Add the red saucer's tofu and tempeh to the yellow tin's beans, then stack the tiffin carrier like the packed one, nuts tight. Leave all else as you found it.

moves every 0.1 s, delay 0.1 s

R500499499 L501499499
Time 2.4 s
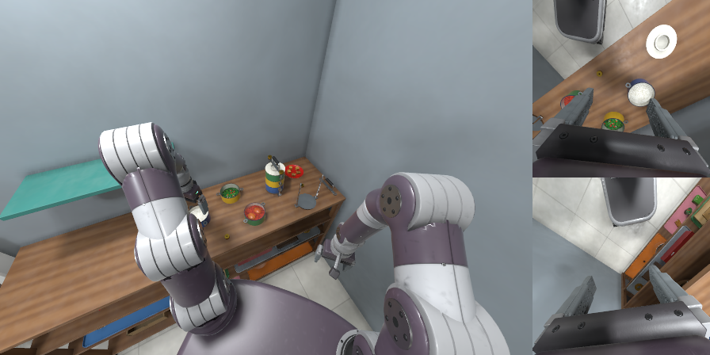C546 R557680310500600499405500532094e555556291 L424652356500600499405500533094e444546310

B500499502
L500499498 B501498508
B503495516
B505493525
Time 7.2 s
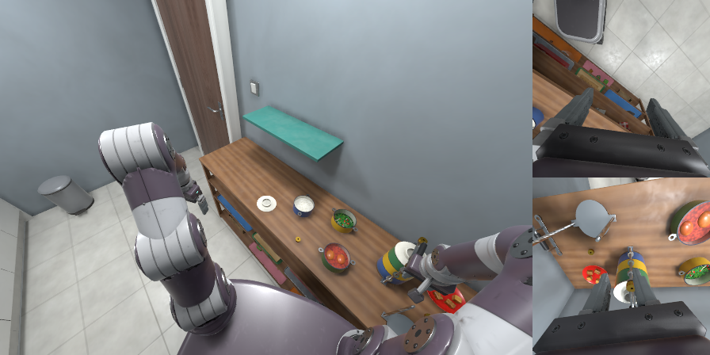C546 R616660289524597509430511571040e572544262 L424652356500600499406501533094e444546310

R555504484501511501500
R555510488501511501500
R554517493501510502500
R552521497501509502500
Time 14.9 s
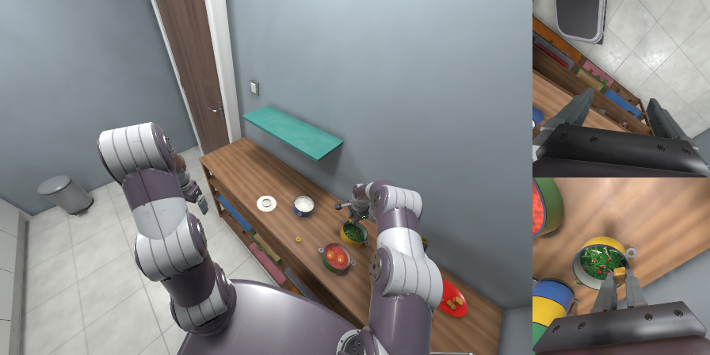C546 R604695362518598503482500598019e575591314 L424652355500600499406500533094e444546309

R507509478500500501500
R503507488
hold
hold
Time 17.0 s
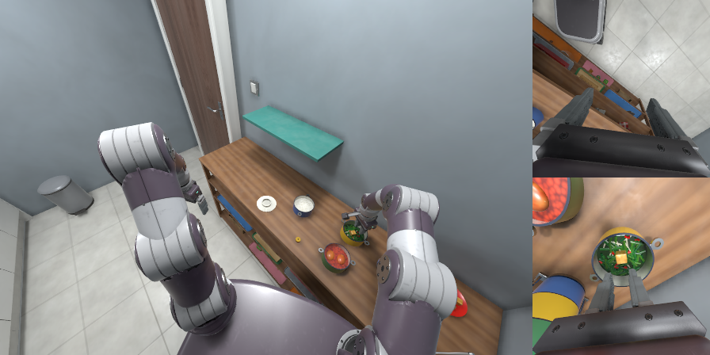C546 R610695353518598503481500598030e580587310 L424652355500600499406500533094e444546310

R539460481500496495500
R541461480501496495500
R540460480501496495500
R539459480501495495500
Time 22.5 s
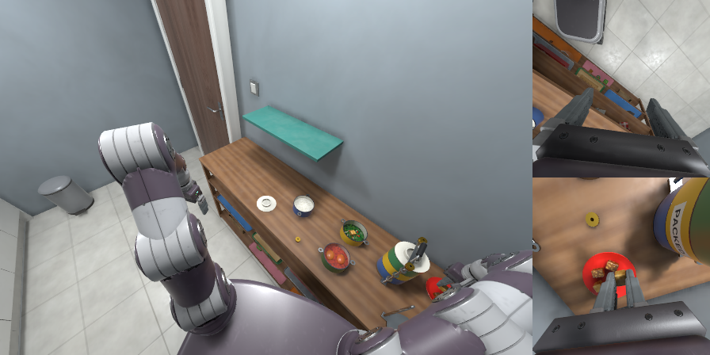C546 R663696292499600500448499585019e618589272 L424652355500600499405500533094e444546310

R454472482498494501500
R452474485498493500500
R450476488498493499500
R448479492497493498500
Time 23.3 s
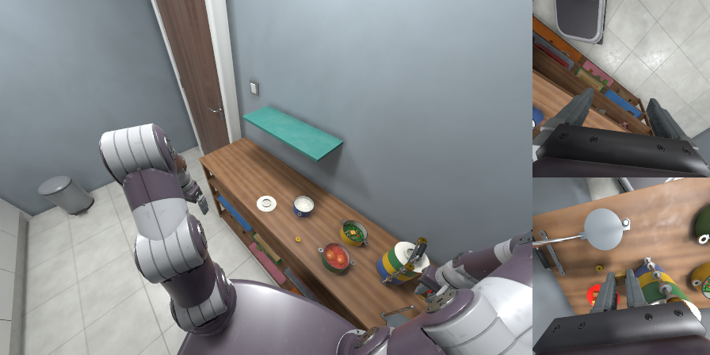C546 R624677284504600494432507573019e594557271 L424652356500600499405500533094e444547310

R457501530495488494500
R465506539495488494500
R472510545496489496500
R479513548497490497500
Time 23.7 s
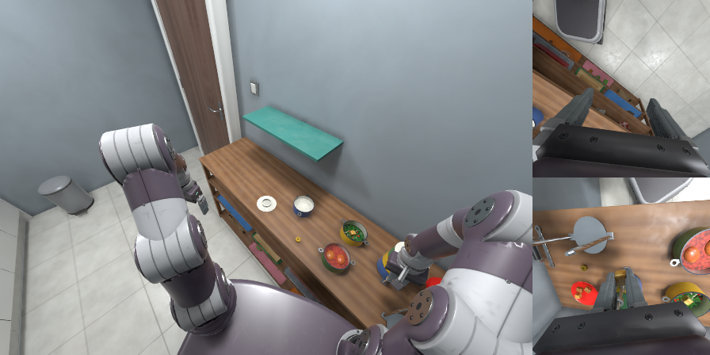C546 R607677296515598488422519560019e581556281 L424653356500600499405500533094e444547310

R486515550498490498500
R491516552498490500500
R495516553499491501500
R499516553501491502500
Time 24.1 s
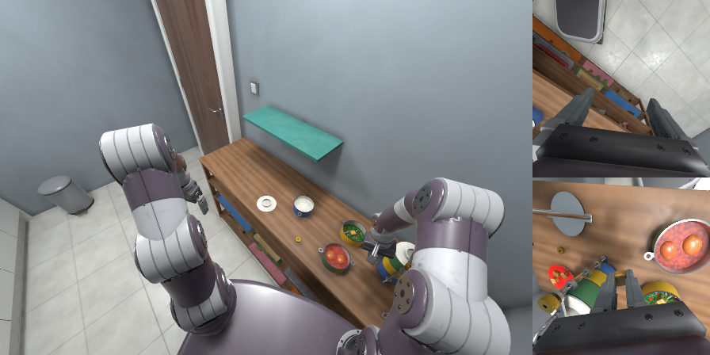C546 R601683316520597486415524548019e575565295 L424653355500600499406500533094e444547310

R503516553502491503500
R505516553503491505500
R507515553504491507500
R510515553505491509500
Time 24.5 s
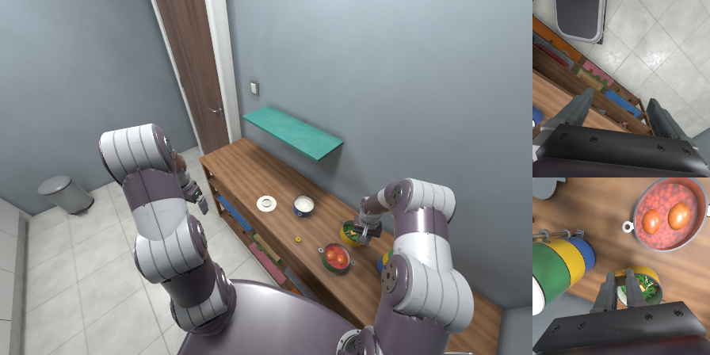C546 R602690338517598488409520537019e576577306 L424653355500600499406500533094e444547310

R511514551506491510500
R510512542507492510500
R508509530507493509500
R505504515
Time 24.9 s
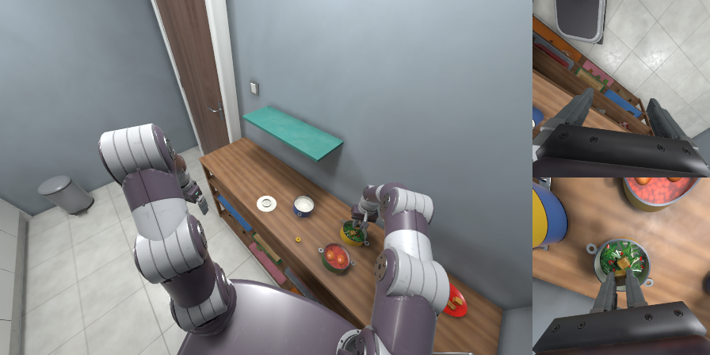C546 R606696358505600496404506527019e581593312 L424653355500600499406500533094e444547309

R502501505503498502500
hold
hold
hold
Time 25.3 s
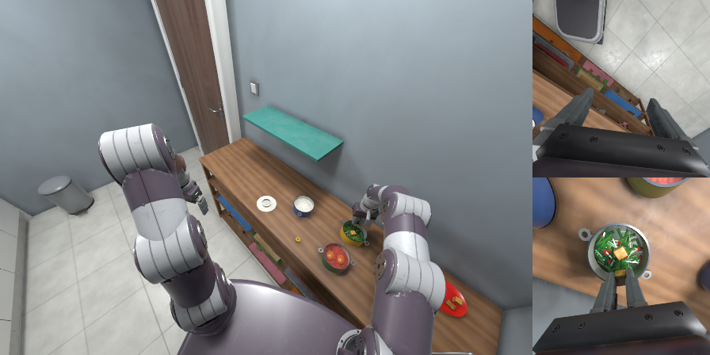C546 R607697362500600500403500523019e583597313 L424652355500600499405500533094e444547309

hold
R500507499
R500514499
R500518499
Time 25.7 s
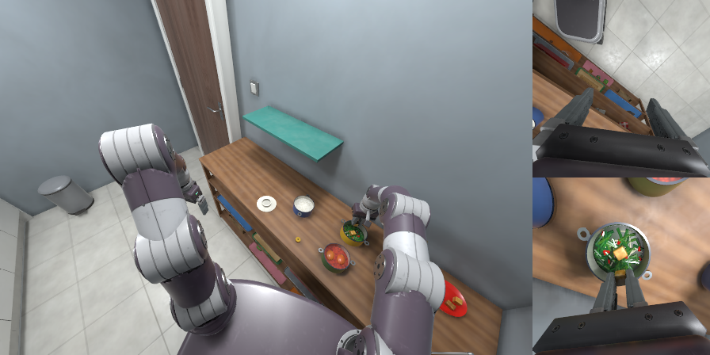C546 R607700362500600500403500523019e584597313 L424653355500600499406500533094e444547310

R500516500
R500514500
R500511499500500500509
hold
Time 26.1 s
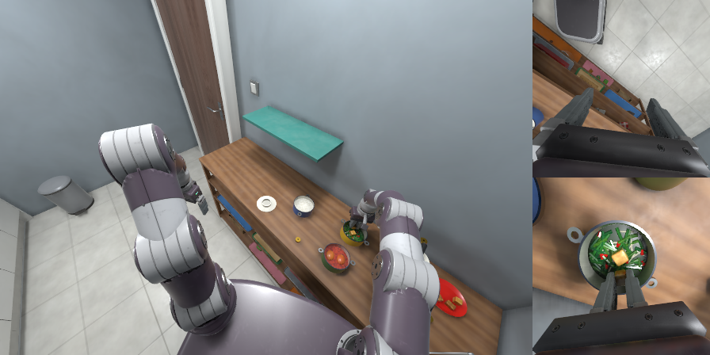C546 R607706362500600500403500523024e584604314 L424653355500600499406500533094e444547309

R500501499
R500499499
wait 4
R501499498
hold
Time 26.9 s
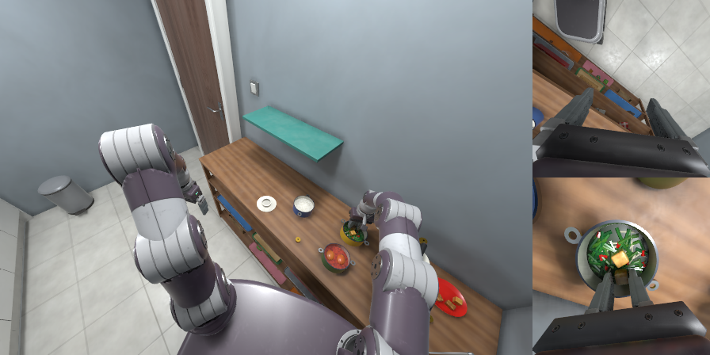C546 R607707362500600500403500523028e584605314 L424653355500600499405500533094e444547309

hold
hold
R500484499
R501467498
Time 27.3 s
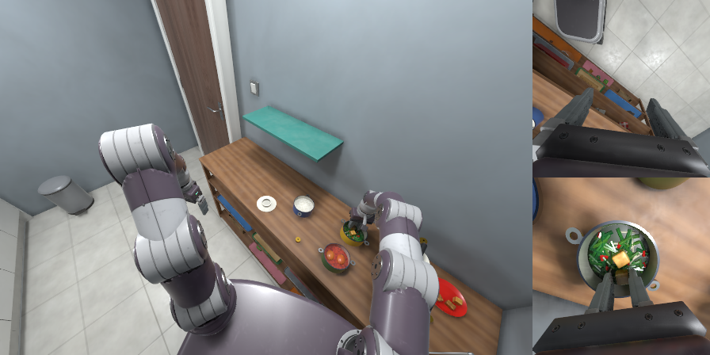C546 R607707362500600500403500523028e584605314 L424653355500600499406500533094e444547309

R508455492501502498500
R517453484501504497500
R526454478502504496500
R532456475502504495500
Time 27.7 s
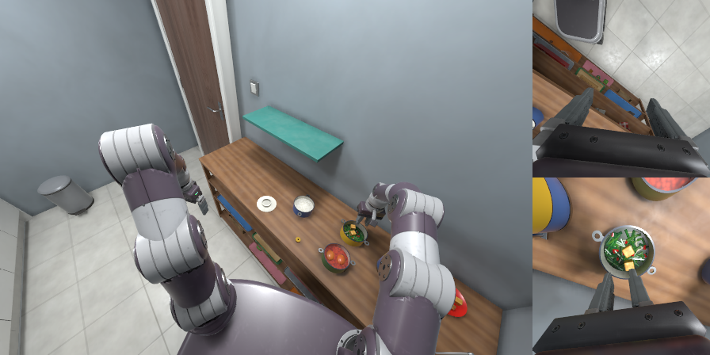C546 R612689358503600502404502526028e585590310 L424653355500600499405500533094e444547309

R535459473502505495500
R537461473503505495500
R538463472503505495500
R540466471502505495500
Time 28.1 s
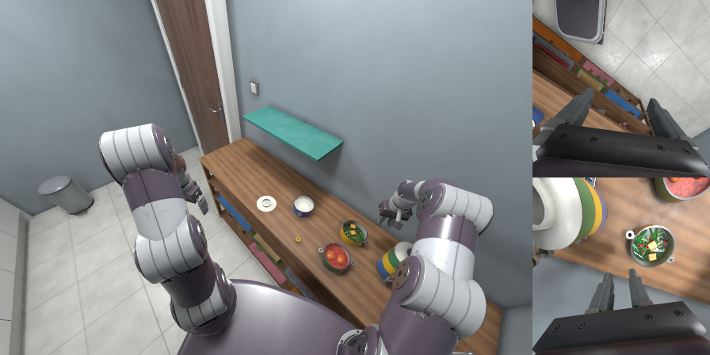C546 R626673348510599506406508533028e588575300 L424653355500600499405500533094e444547310

R542469470502505495500
R544473469503505496500
R546478468503506497500
R546485466503507497503
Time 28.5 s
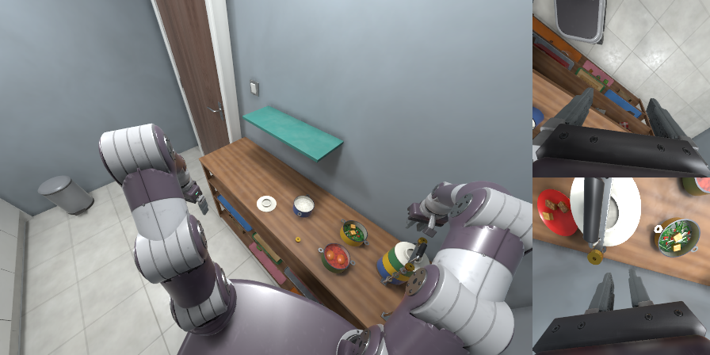C546 R643661336516598509409511540028e592567289 L424653355500600499406500533094e444547310

R546492465503507498500
R545500464503507499500
R543510462503507500500
R539518462503506500500
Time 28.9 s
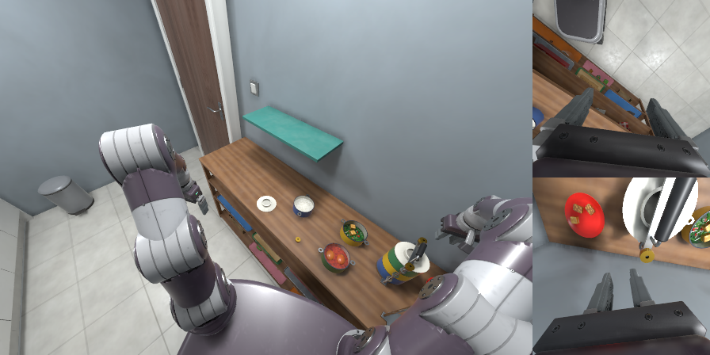C546 R662659322519597512414511549031e601567281 L424652355500600499406500533094e444547310

R535525462502506501500
R530531463501506502500
R526537464501506502500
R522541466501505502500
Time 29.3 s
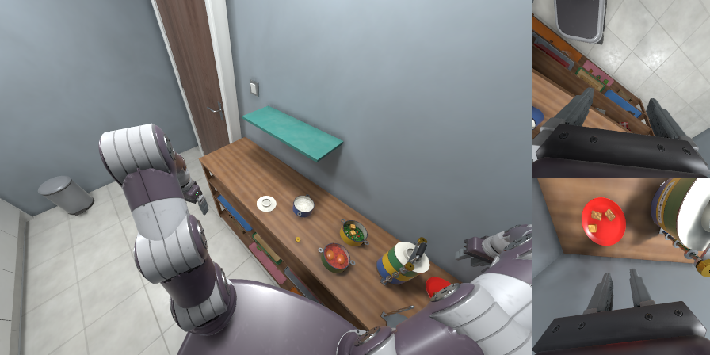C546 R676670306517598513418507557031e611575274 L424652355500600499406500533094e444547310

R518544467501504503500
R516546468500504503500
R512548469500504503500
R509548472500504503500
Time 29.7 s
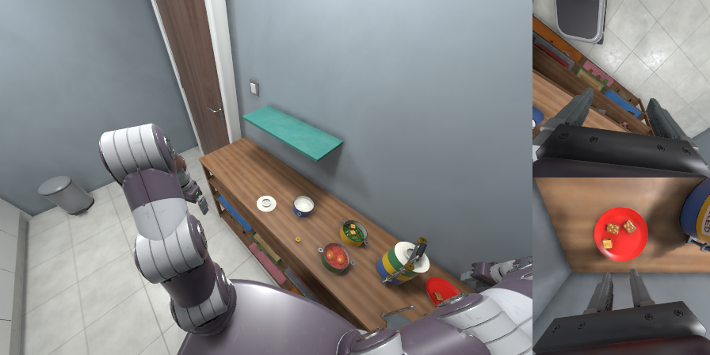C546 R683689293514598513421502562031e620590268 L424652355500600499406500533094e444547310

R506542479500504502500
R503532486
R500518493500501500500
hold
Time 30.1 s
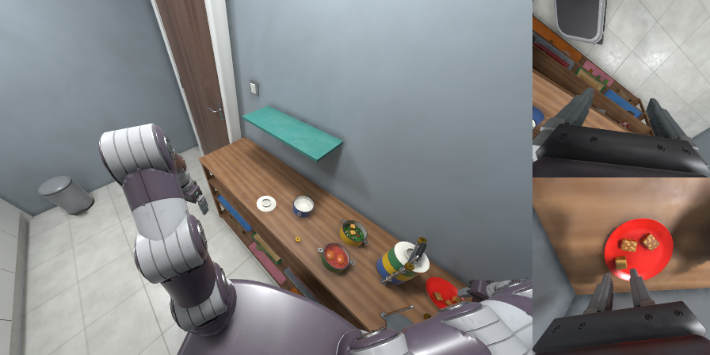C546 R686704285511599513424500565031e625605263 L424652356500600499405500533094e444547310

hold
hold
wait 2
R499499500
R499499501
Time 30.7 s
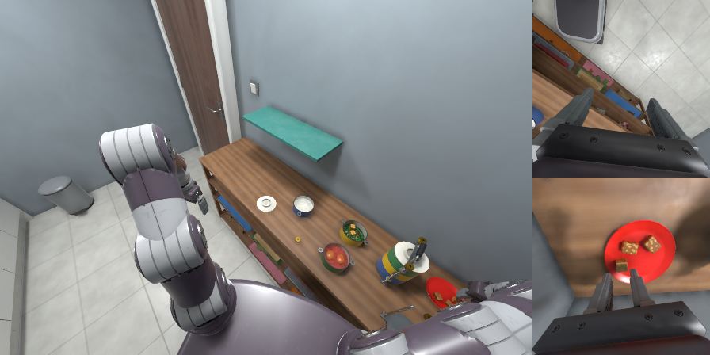C546 R686705285511599513424500565031e625607263 L424652355500600499405500533094e444547310

hold
hold
hold
R498506500500503500500
R497513500500505500500
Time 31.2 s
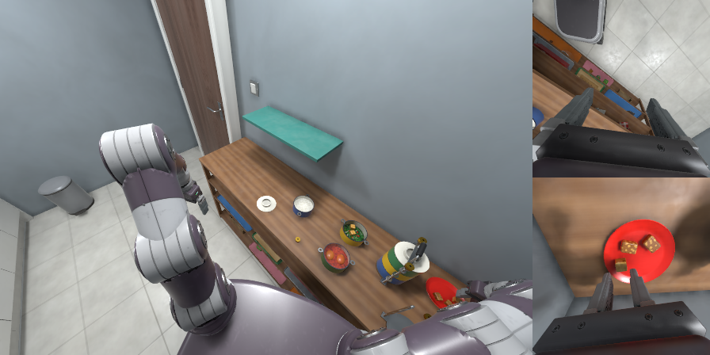C546 R686705286511599513424500565031e625607263 L424652355500600499405500533094e444547310

R498516500500504500500
R499513500
R499511499
R499508499
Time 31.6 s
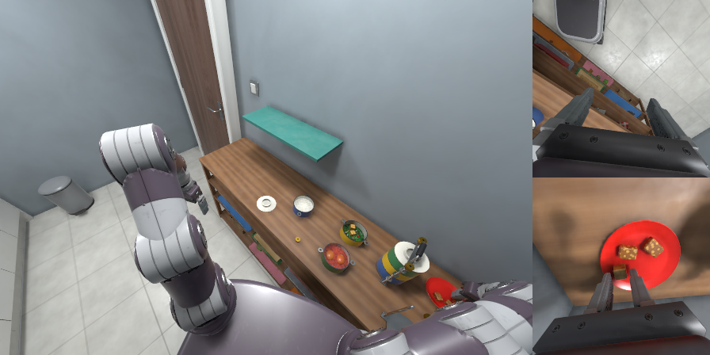C546 R685711286511599512427500569031e625612264 L424652356500600499406500533094e444547310

R499505499
hold
hold
R499500500501500500489
